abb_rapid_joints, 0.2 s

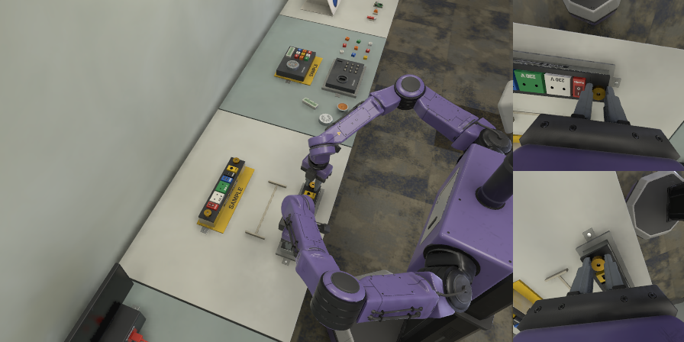R joints 98 21 73 90 71 91 137, 504 -35 66, 0 0 -100, -99 12 0, 24. L joints 124 44 43 113 85 73 -138, 460 205 67, 0 0 -100, -13 99 0, 24. Torso joints 746. Base. Camera 281 726 1178, 31 -51 -80, -85 -52 1
T_ROB_R: MoveAbsJ [97.9,20.9,73.2,89.9,70.7,90.9,137.1], vmax, fine, tool0;
T_ROB_R: g_MoveTo 23.7;
T_ROB_L: MoveAbsJ [123.6,44.4,43.2,113.1,84.9,73.0,-138.0], vmax, fine, tool0;
T_ROB_L: g_MoveTo 23.7;
Set_torso [745.6];
Set_base [0.0,0.0,0.0];

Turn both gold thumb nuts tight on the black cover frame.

T_ROB_R: MoveAbsJ [96.4,21.3,75.0,89.9,68.6,92.5,161.7], vmax, fine, tool0;
T_ROB_R: g_MoveTo 17.7;
T_ROB_L: MoveAbsJ [124.0,44.2,42.6,113.0,85.4,72.6,-162.3], vmax, fine, tool0;
T_ROB_L: g_MoveTo 17.7;
